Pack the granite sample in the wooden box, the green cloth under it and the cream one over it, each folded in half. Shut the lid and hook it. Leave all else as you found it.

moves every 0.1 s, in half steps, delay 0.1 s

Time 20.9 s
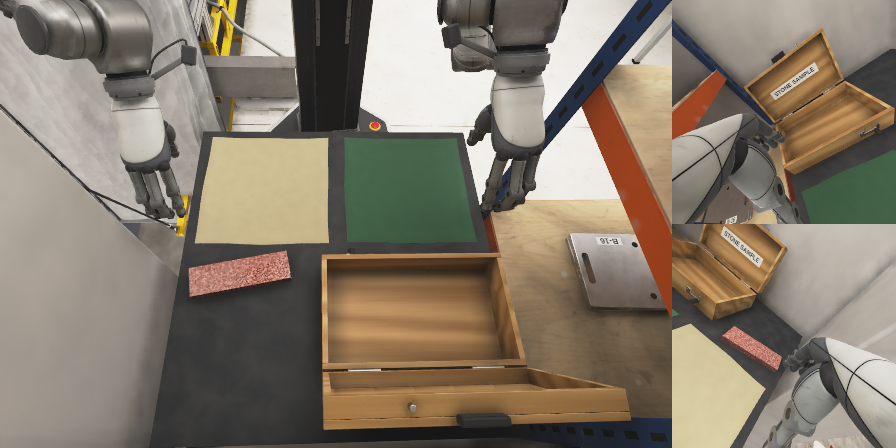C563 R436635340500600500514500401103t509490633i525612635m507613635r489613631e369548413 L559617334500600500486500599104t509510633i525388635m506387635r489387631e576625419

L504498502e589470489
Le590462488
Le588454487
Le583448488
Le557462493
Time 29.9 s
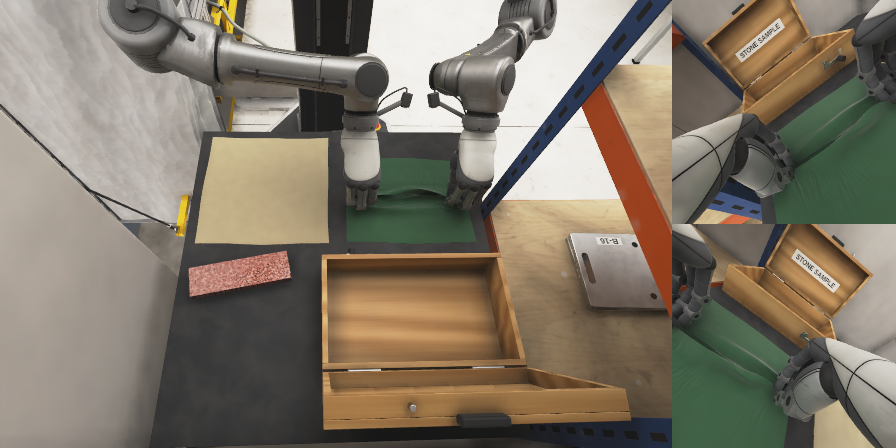C563 R519664350500600495502495400000t518546632i525560634m506560634r489558631e434591377 L565664351500600496499504600000t518454632i525440634m506439634r489442631e613632451

R500480503t500510497 L500480503t500490496
R500468503t500510496m500497499r500499500 L500468503t500490497
R500458503t500510496i498492497r500498500e498484494 L498458501t500490497e510486483
R498454501t500510496e497482492 L498454501t500490496i498507497r500501500e510484480
R498460501t500510496e498484494 L500460503t500490496i498508497m500503499
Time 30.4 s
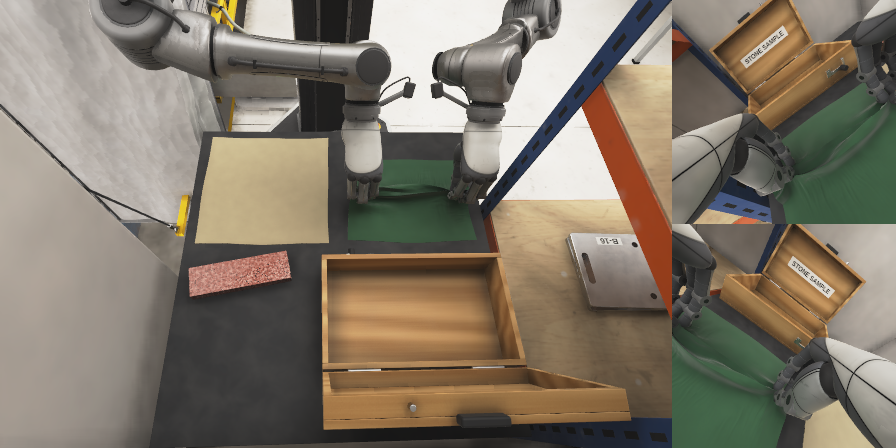C563 R519657350500600495502495400000t518547632i524560635m506560634r489557631e433588376 L565657351500600495499505600000t518453632i525440635m506441634r489442631e614630450

R498478501t500510496i499492497 L500476503t500490496
R500492503t500510496 Lt500490496
Rt500510496 Lt500490496
Rt500510496 Lt500490496
R500494503t500510496 L498494501500498500500t500490496
R500484503500496500500t500510496 L498482501500494500500t500490496
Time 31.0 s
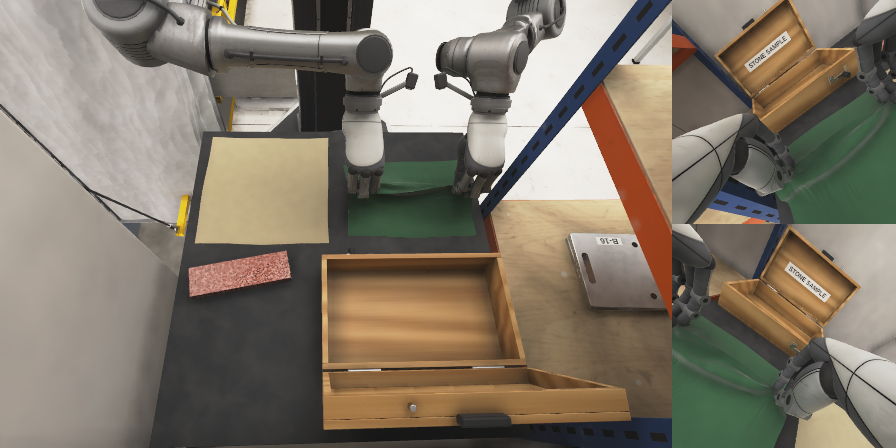C563 R519653350500600495502495400000t518547632i525560635m506560634r489556631e432585375 L566653351500600496499504600000t518453632i524439635m506441634r489443631e615629448

R500464500498488501500t500510496 L498464501497488500500t500490496
R500436497498478501500t500510496 L496438501497478500500t500490496
R498416491500472500500t500510496 L492418493499470498500t500490496
R495410474497468500500t500510496 L488408474498466497500t500490496
R490418450493466498500t500510496 L483416450495466496500t500490496
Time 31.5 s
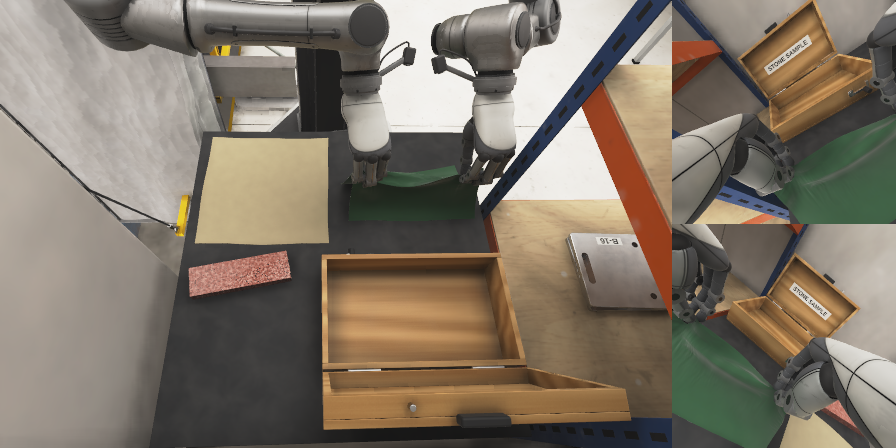C563 R519639349500600494518494402000t518547632i525560635m506560634r489556631e429577373 L565639350501600494482506598000t518453632i524439635m506441634r489443631e611629442

R484440425489470496500t500510496e452456506 L480440425489472496500t500490496e451468414
R478464407488476494500t500510496e457476509 L478464407488476494500t500490496e455464419
R477482398488482494500t500510496 L479482398487482492500t500490496
R480492395488486494500t500510496 L481492397485484494500t500490496
R484506398485488494500t500510496 L483506400484488495500t500490496
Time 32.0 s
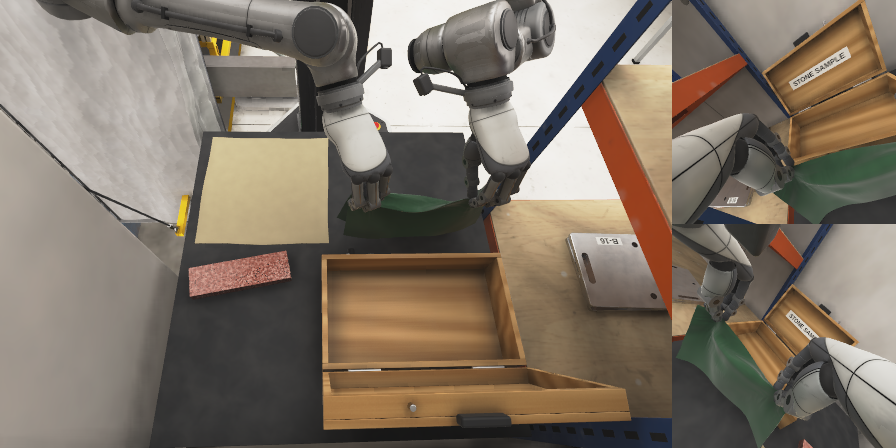C563 R515628327506599486539485409000t518547632i525560635m506560634r489556631e418565374 L560628328507599486461515591000t518453632i524439635m506441634r489443631e598621422

R487522402484492492500t500510496 L487520405484492495500t500490496
R492538412484496492500t500510496 L494536412485496494500t500490496e472476466
R496550418485498494500t500510496 L500548420485498494500t500490496e478480474
R500558426488500494500t500510496 L502554426485500494500t500490496
R500558430488500494500t500510496 L503556430486500495500t500490496
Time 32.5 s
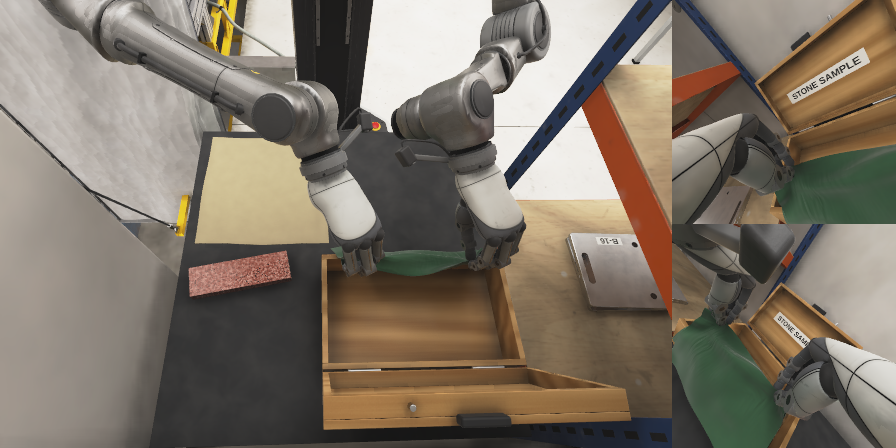C563 R513636302512596475543472414000t518547632i525560635m506560634r489556631e419569374 L558636304513596476457528586000t518453632i524439635m506441634r489443631e589615411

R499556441489500496500t500510496 L503552440489502498500t500490496
R500554450492500496500t500510496 L502550449492502499500t500490496
R500552453493502498500t500510496 L504550452493500498500t500490496
R498552454493502498500t500510496 L504552455493500498500t500490496
R499554456t500510496 L504552455t500490496
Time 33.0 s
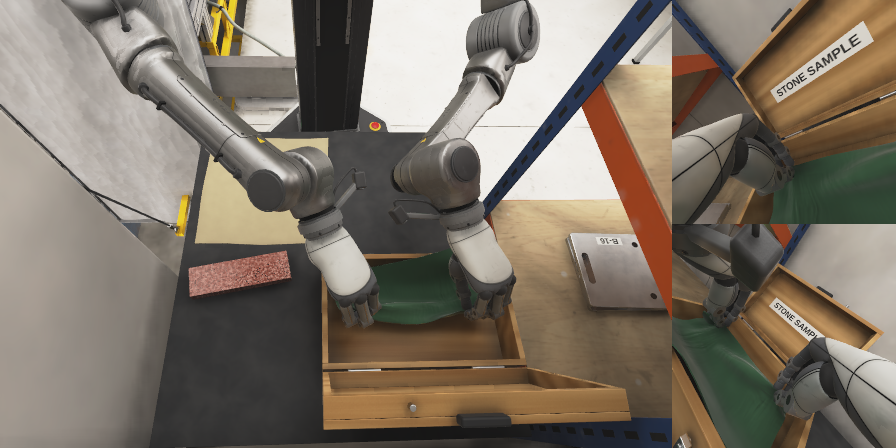C563 R514649287515594469542465416000t518547632i525560635m506560634r489556631e429577373 L559649288516594469458535584000t518453632i524439635m506441634r489443631e580612406

R500552460496500498500t500510496 L503550458494502499500t500490496
R501540467496500498500t500510496 L502538469t500490496
R499528478t500510496 L504526482t500490496
Rt500510496 L502510493497500500500t500490496
Rt500510496 L501500502t500490496
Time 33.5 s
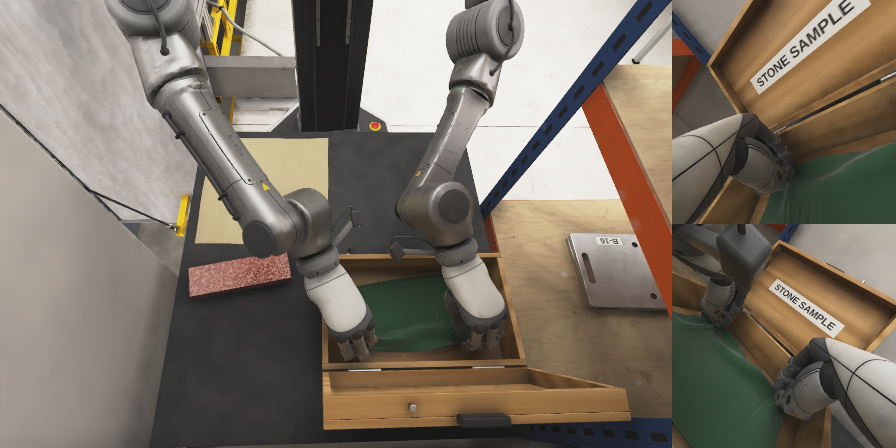C563 R513659277517593467541463417000t518547632i525560635m506560634r489556631e442581372 L559660279517593467458537583000t518453632i524439635m506441634r489443631e568606401

Rt500510496 Lt500490496
Rt500510496 Lt500490496
Rt500510496 Lt500490496
Rt500510496 Lt500490496
R502498509t500510496 L502498506t500490496
R501498512t500510496 L503496508t500490496
R501498512t500510496 Lt500490496
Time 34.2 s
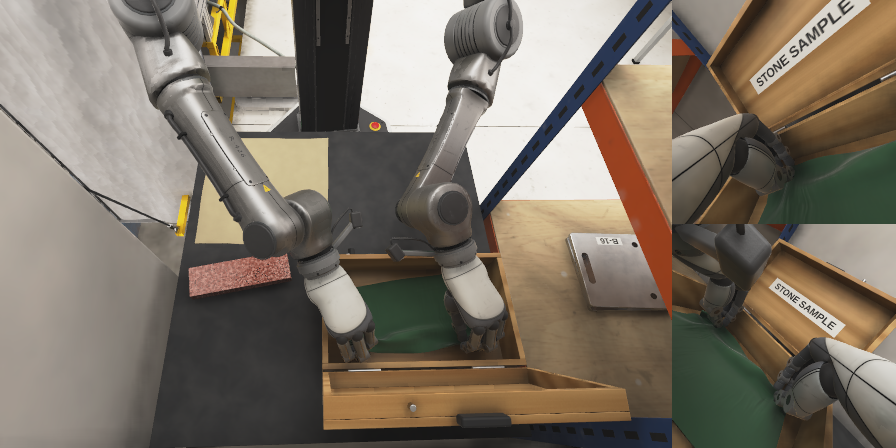C563 R514659278517593467541463417000t518547632i525560635m506560634r489556631e442581372 L559660279517592466458538583000t518453632i524439635m506441634r489443631e568606401

Rt500510496 Lt500490496
Rt500510496 L501498504t500490496
Rt500510496 Lt500490496
Rt500510496r500501500 Lt500490496m500502499
R502498509t499503499i499497499m500501500r500505500 Lt499497498i500503498m500498500r500496500
R500496510t498492501i500505500m500507501r500509500 L500496507t498508501i500495500m500492501r500491500
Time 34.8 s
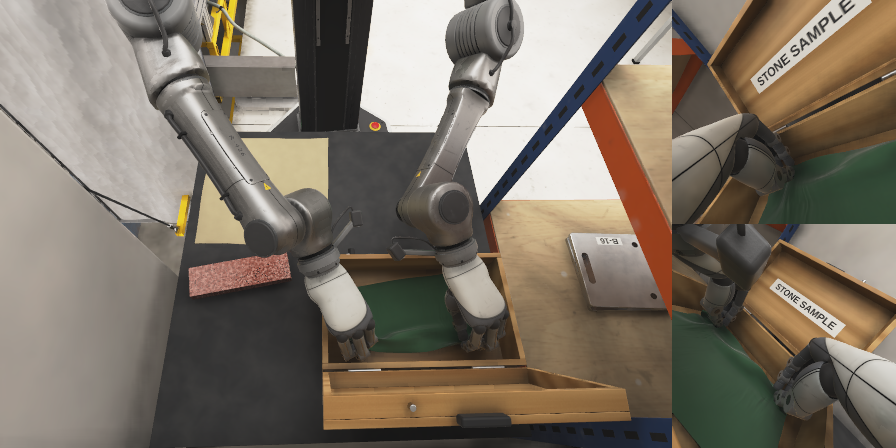C563 R514660278516593467541463417000t518547632i525560635m506560634r489557631e442582372 L560660279517592466458538583000t518453632i524439635m506441634r489443631e568606401

R498496511t497485502i500510501m500510501r500508499 L499496508t497515502i500490501m500489502r500488500
R498496511t497484502i501511501m500509501r500510500 L499496508t497516502r500490500
R500496513t498491501i500506501 L499494508t498509501
R498496511i500502500 L499494508
R498496511 L497496510
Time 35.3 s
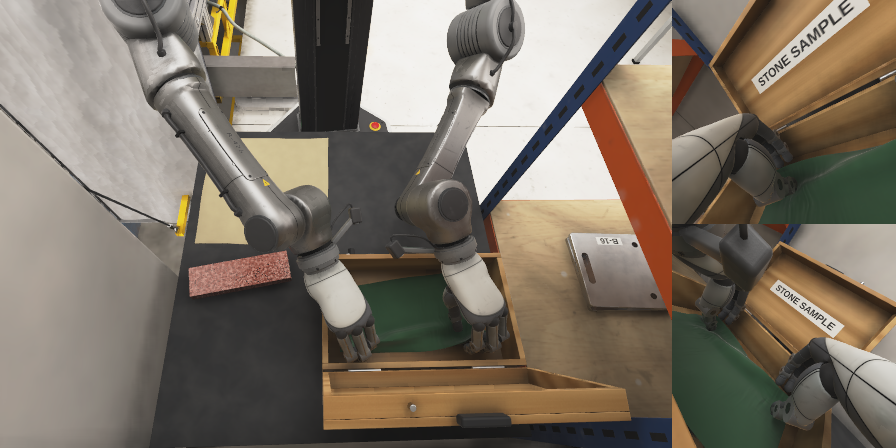C563 R513659279516593467541463417023t515531634i525571636m506571635r489570631e440582373 L559659280517592466458538583023t515469634i525430636m506430636r489430631e569607402

R498496511 L499496508
R498494511 L500496510
R498488511 L499492508
R499468516 L498480511
R500442520t500499500i500501500m500502500r500502500 L500462513t500501500i500498500m500498500r500498500
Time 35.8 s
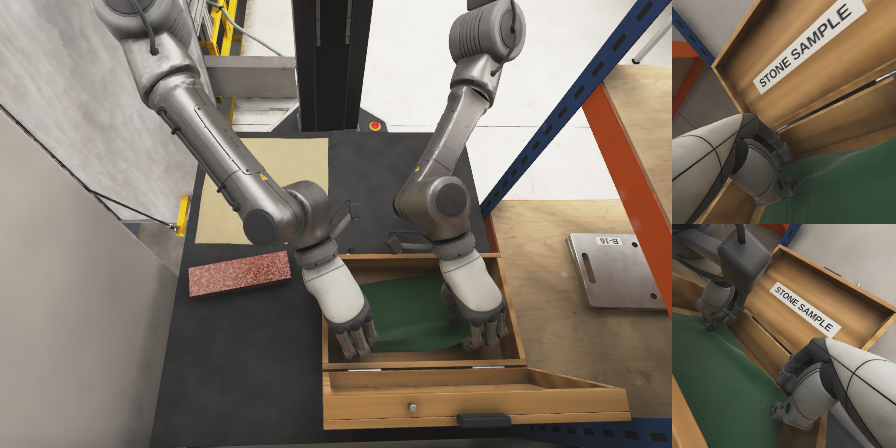C563 R513658281516593467541463417024t515530634i525571635m506571635r489571631e437583373 L559658281517592466458538583024t515470634i525430636m506430636r489429631e571608402

R499416526t499495500i500505500m500505500r500506500 L501440519t499505500i500495500m500494500r500494500e533498501
R493406535t500499500i500501500m500501500r500502500 L501422524t499508500i500492500m500491500r500491500
R467416542507504502500t499496500i500503500m500503500r500503500 L500412537503502500500t498510500i500490500m500490500r500490500
R439438548512508503500t499494500i500505500m500505500r500505500e430456510 L498412554503506500500t498511500i500489500m500490500r500490500
R413464547518512504500t499491500i500509500m500509500r500509500e426464518 L494434576507512502500t498510500i500490500m500491500r500491500
